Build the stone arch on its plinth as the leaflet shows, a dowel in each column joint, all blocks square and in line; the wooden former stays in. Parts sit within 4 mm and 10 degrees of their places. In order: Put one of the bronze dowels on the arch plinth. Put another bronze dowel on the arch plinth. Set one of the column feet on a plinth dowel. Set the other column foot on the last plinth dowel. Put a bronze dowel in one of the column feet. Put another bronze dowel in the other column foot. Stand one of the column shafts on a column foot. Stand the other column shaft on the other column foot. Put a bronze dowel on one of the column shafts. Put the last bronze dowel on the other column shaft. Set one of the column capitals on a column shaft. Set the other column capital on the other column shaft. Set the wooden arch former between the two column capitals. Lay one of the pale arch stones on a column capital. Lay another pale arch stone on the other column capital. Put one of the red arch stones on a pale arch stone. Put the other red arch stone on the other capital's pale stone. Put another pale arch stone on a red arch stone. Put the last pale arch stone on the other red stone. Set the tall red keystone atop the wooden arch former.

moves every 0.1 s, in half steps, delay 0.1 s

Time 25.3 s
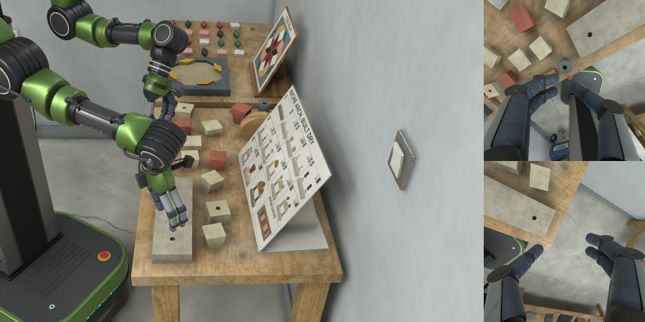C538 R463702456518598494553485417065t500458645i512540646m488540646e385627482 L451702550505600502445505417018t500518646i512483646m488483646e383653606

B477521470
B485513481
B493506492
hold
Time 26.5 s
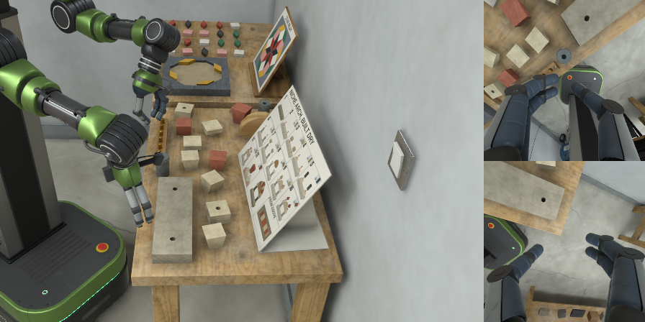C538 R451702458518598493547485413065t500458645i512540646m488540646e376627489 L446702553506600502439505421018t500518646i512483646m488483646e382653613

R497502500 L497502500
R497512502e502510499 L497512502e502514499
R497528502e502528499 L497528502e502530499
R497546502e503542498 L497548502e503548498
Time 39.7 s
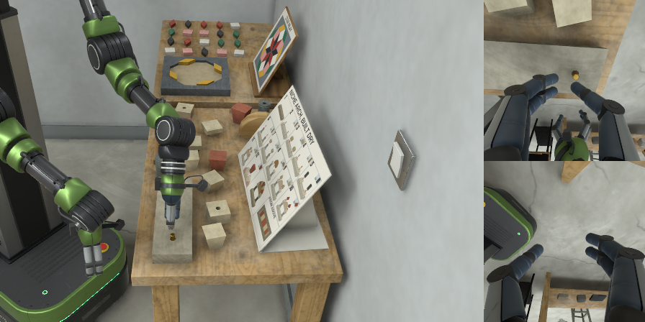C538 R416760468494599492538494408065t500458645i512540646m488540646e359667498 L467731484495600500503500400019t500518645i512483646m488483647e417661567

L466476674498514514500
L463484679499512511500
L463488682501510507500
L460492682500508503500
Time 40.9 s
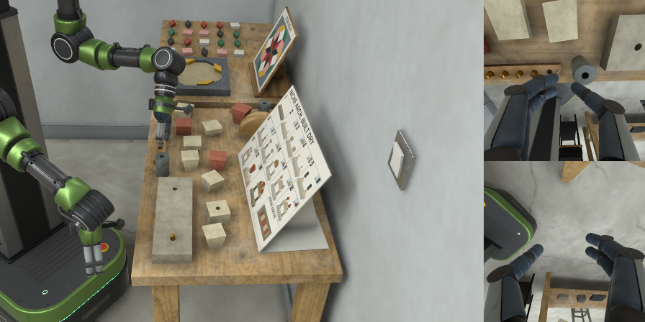C538 R416760468494599491538494408065t500458645i512540646m488540646e359667497 L451727564494600498496498400019t500518645i512483646m488483647e378679614

L477546584504494489500
L487538546
hold
hold
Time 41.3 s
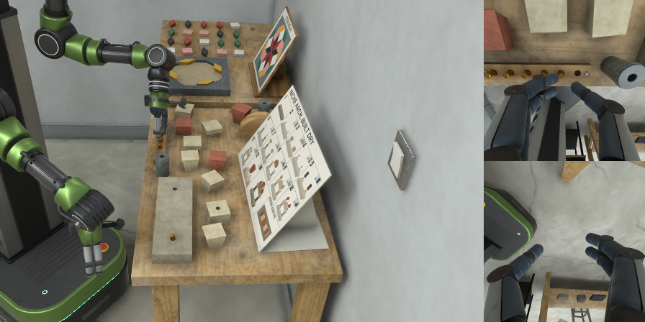C538 R416760468494599491538494408065t500458645i512540646m488540646e359667497 L448734577500600500499500400019t500518645i512483646m488483647e364677617

hold
hold
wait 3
L499500498
hold
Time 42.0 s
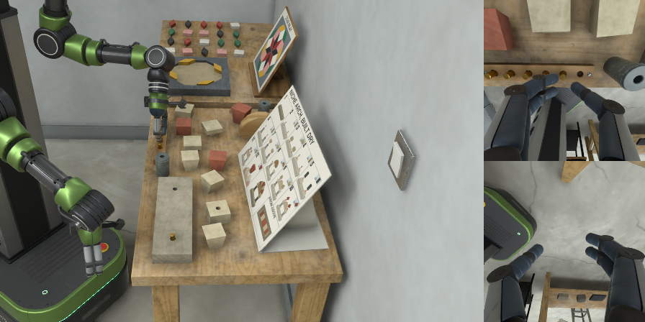C538 R416760468494599491538494408065t500458645i512540646m488540646e359667497 L447734577500600500499500400019t500518645i512483646m488483647e364677617

hold
hold
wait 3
L497520500t500499500i500501500m500501500
L497540500499502498500t500497499i500502499m500503499
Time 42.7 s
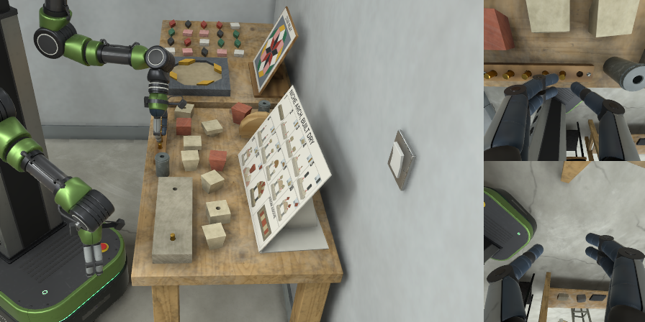C538 R416760468494599491538494408065t500458645i512540646m488540646e359667497 L447735577500600500499500400019t500518645i512483646m488483647e364677617

L497554500t500499500i500501500m500501500
L497554500t500497499i500502499m500502499
L498540501
Lt500499500i500499500m500501500
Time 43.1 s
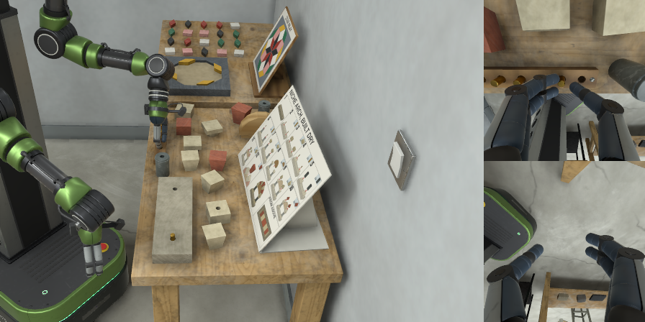C538 R416760468494599491538494408065t500458645i512540646m488540646e359667497 L447743577500600500498500400014t500516645i512485646m488485646e364677617

Lt500499500i500501500m500501500
hold
Lm500501500
Lt500499501i500501501m500502501
Lt500497501i500503501m500503501
Lm500504501
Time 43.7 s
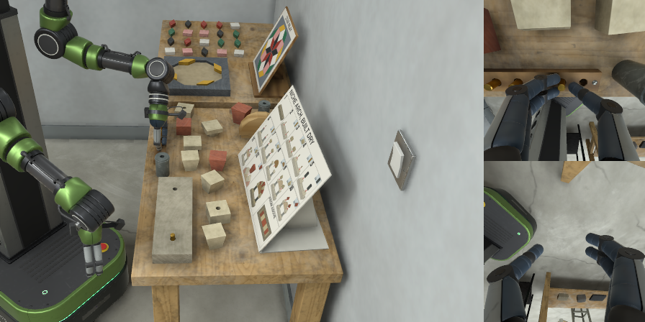C538 R416760468494599491538494408065t500458645i512540646m488540646e359667497 L447744577500600500498500400012t500515645i512485646m488486646e364677617

Lt500495500i500505500m500505500
Lt500495500i500505500m500506500
Lt500495500i500505500m500506500
Lt500499500i500501500m500501500
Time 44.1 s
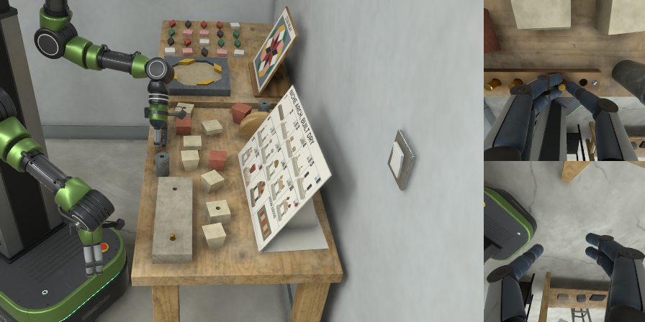C538 R416760468494599491538494408065t500458645i512540646m488540646e359667497 L447744577500600500498500400003t500510646i512489647m488491647e364677617

Lt500497498i500502498m500502498
Lm500502498
Lt500495498i500505498m500505498
Lm500504499
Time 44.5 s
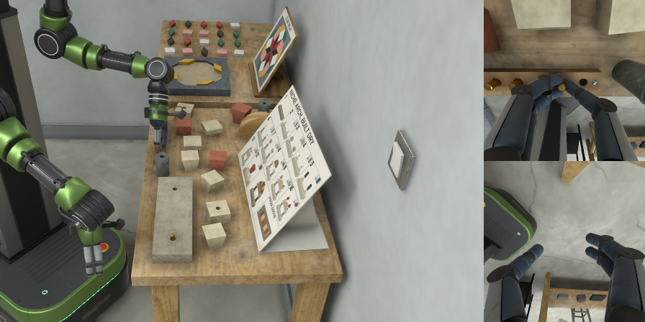C538 R416760468494599491538494408065t500458645i512540646m488540646e359667497 L447744577500600500498500400002t500509645i512490646m488492647e364677617

hold
hold
L499478498
L503456495502500499500
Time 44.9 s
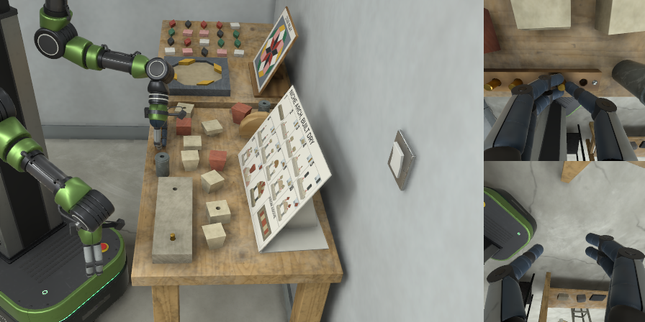C538 R416760468494599491538494408065t500458645i512540646m488540646e359667497 L447744577500600500498500400000t500509645i512490647m488493647e364677617

L523430474505506493500
L549416449512512486500
L574416416514516479500
L587424391514516476500
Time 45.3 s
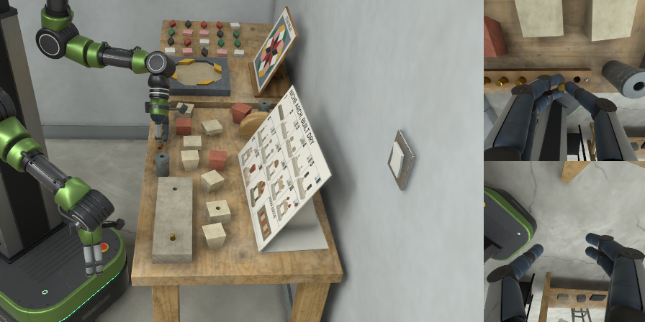C538 R416760468494599491538494408065t500458645i512540646m488540646e359667497 L452734573505600503495503400000t500509645i512490647m488493647e370678617

L580444366509508483500
L562464347501498492500
L537484331492488503500
L516500327486480514500
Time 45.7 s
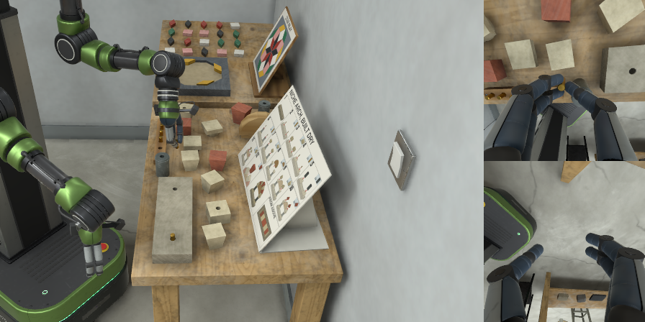C538 R416760468494599491538494408065t500458645i512540646m488540646e359667497 L463727556513599508491509401000t500509645i512490647m488493647e383679612

L504512337485476520500
L497524357486474521500
L496536401490480516500
L497544444
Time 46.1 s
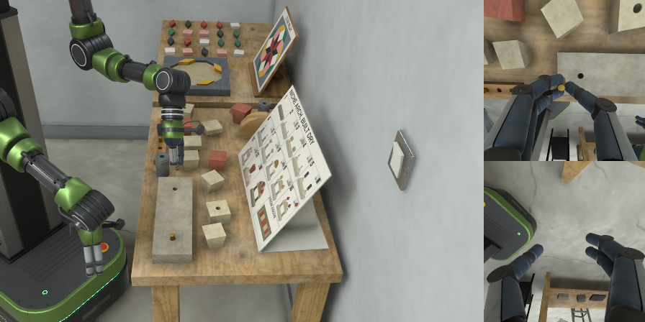C538 R416760468494599491538494408065t500458645i512540646m488540646e359667497 L465728528503600503503502400000t500509645i512490647m488493647e398677600

L498536478
hold
L498508501
hold
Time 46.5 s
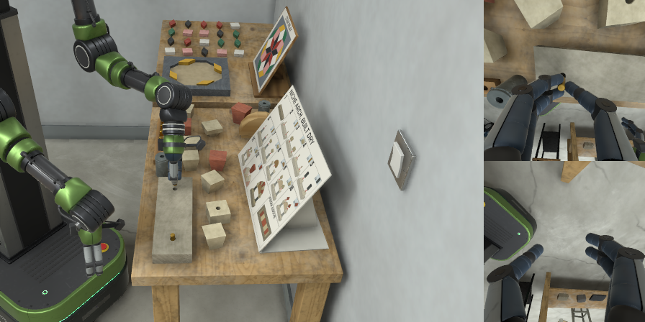C538 R416760468494599491538494408065t500458645i512540646m488540646e359667498 L465733523500600501507501400000t500509645i512490647m488493647e399677598

hold
hold
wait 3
L498500501
L498504501498498501500
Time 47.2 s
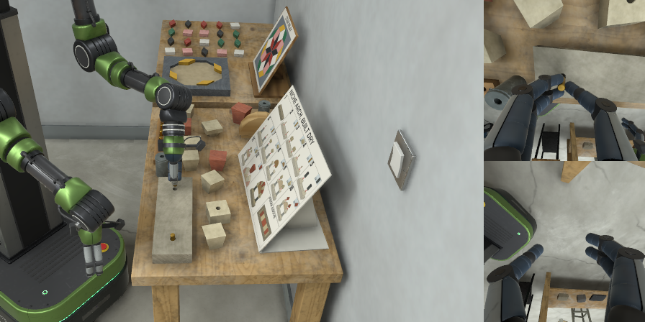C538 R416760468494599491538494408065t500458645i512540646m488540646e359667497 L465734524500600500507500400000t500509645i512490647m488493647e399677599

L500510500
L500512500
L500512500
L498512501
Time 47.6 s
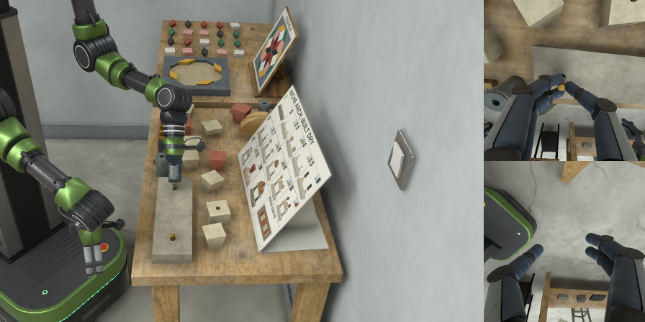C538 R416760468494599491538494408065t500458645i512540646m488540646e359667497 L465735523500600500508500400000t500509645i512490647m488493647e399677598

L498512501
L498512501
L498512501
L498510501
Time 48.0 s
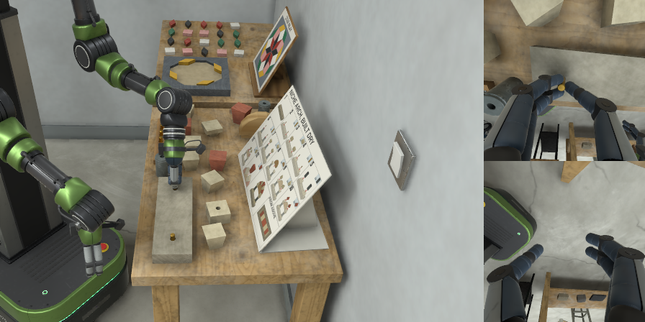C538 R416760468494599491538494408065t500458645i512540646m488540646e359667497 L465738523500600500508500400000t500509645i512490647m488493647e399677598

L498510501
L498512501
L498510501
hold
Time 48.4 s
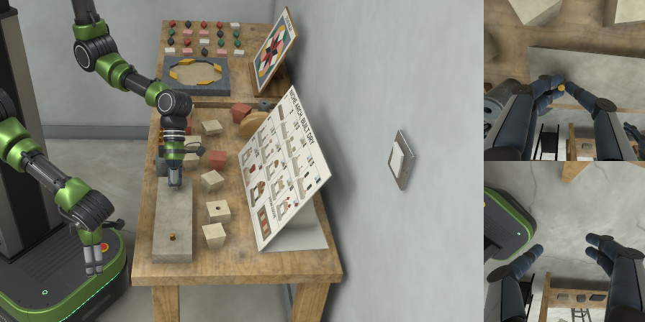C538 R416760468494599491538494408065t500458645i512540646m488540646e359667497 L465739523500600500508500400000t500509645i512490647m488493647e399677598

hold
hold
hold
Lt500497499i500503499m500502499
Lt500502500i500499500m500498500
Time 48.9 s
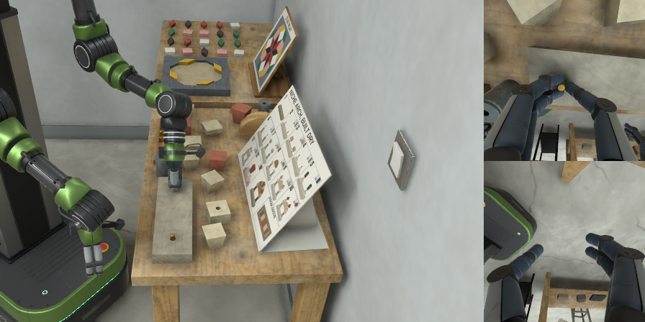C538 R416760468494599491538494408065t500458645i512540646m488540646e359667497 L465740523500600500508500400000t500509645i512490647m488493647e399677598

Lt500507500i500495500m500493500
Lt500508500i500494500m500491500
Li500494500m500491500
Li500497500m500495500
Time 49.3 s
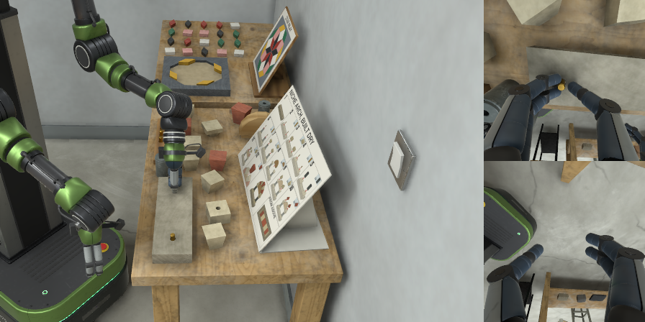C538 R416760468494599491538494408065t500458645i512540646m488540646e359667497 L465740523500600500508500400014t500516645i512485647m488486646e399677598

Lm500498500
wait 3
L498478501t500509500i500492500m500492500
L499456508501498502500t500517500i500483500m500483500
L503436543503494508500t500524500i500476500m500476500
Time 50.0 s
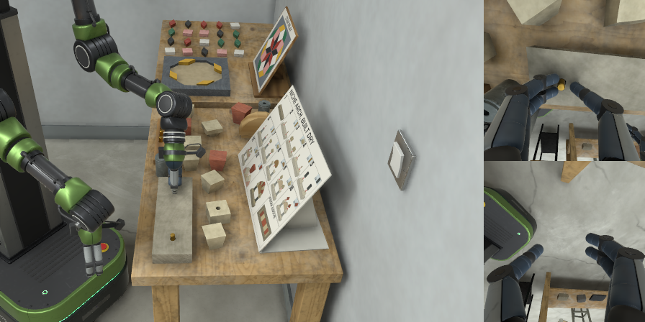C538 R416760468494599491538494408065t500458645i512540646m488540646e359667497 L465740523500600500508500400019t500518646i512483647m488483646e399677598

L507428586504486515500t500522500i500478500m500478500
L507436632505474519500
L505452662506464521500
L502468677508456519500
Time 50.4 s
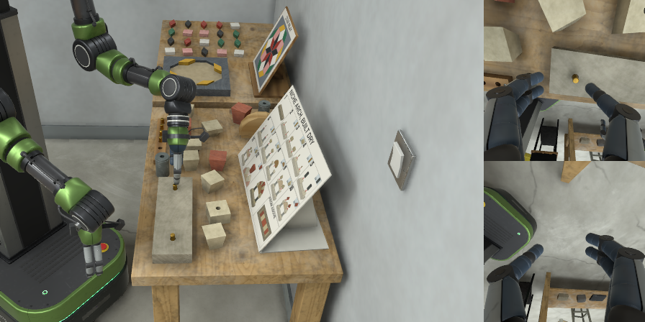C538 R416760468494599492538494408065t500458645i512540646m488540646e359667497 L466730533494600501513501401068t500543646i512459647m488459647e397677602

L498480685509450518500
L495488687510446515500i500499500
L493494689510442513500
L492496687512438509500
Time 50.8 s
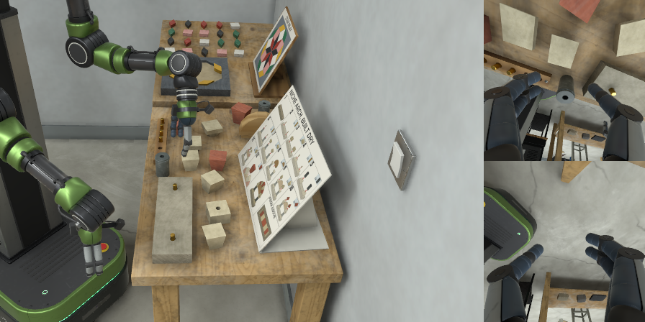C538 R416760468494599491538494408065t500458645i512540646m488540646e359667497 L466726564484599501540508409073t500546646i512456647m488456647e386679611

L490498688512436506500
L490500688512432503500
L489502690514430499500
L488506688513428494500
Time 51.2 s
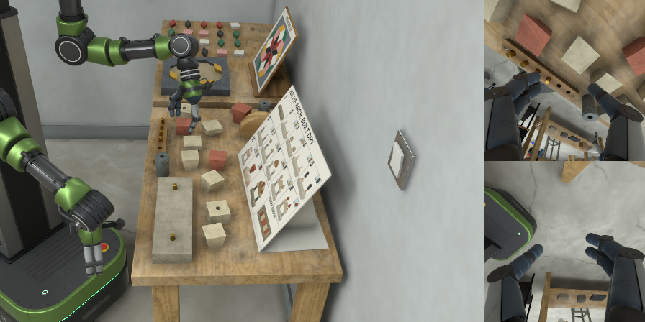C538 R416760468494599491538494408065t500458645i512540646m488540646e359667497 L465725589480598500564513425073t500546646i512456647m488456647e380679612

L486512686514424489500
L483522679511420479500
L480534666512422470500
L479544626509436470500
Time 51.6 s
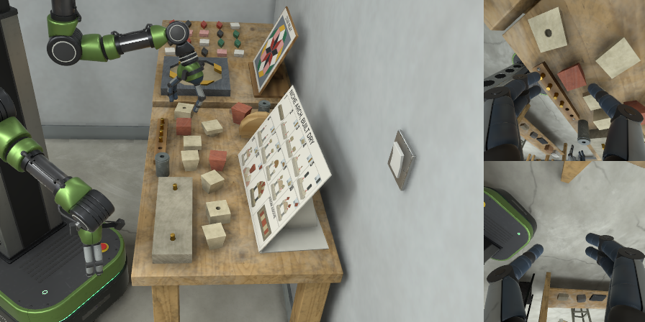C538 R416760468494599491538494408065t500458645i512540646m488540646e359667497 L464727620487599498591511461073t500546646i512456647m488456647e370678608

L484548584509456475500
L491538543506476485500
L495524519504488492500
hold
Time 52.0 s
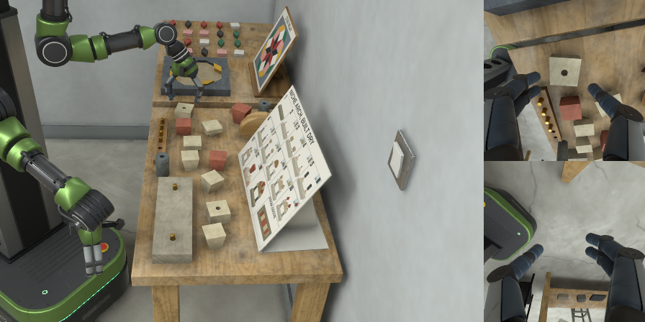C538 R416760468494599491538494408065t500458645i512540646m488540646e359667497 L462733633499600499599501483073t500546646i512456647m488456647e365677604

hold
hold
L498498501
hold
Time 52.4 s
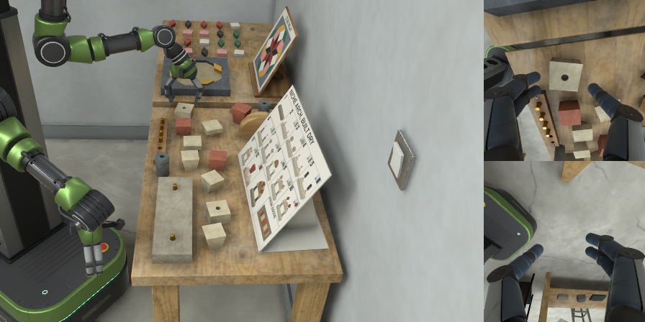C538 R416760468494599491538494408065t500458645i512540646m488540646e359667497 L462735633500600500599500485073t500546646i512456647m488456647e364676603

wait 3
L500518500t500499500i500501500m500501500
L500536500t500494500i500505500m500505500
L500550500t500499500i500501500m500501500
L500552500t500492500i500506500m500506500
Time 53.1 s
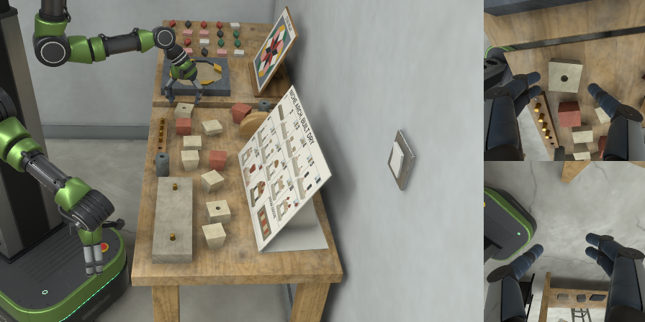C538 R416760468494599491538494408065t500458645i512540646m488540646e359667497 L462738633500600500599500485068t500543646i512458647m488458647e365677604

L500548500t500499500i500501500m500501500
L498542501
L498530501
hold
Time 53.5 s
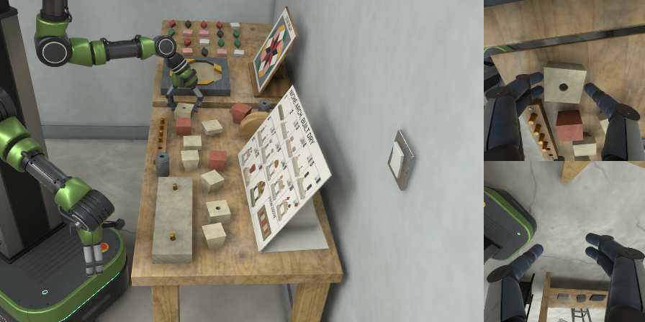C538 R416760468494599491538494408065t500458645i512540646m488540646e359667497 L462745633500600500599500485064t500541646i512460647m488460647e366677604

hold
Lt500496500i500504500m500504500
Lt500495500i500505500m500505500
Li500505500
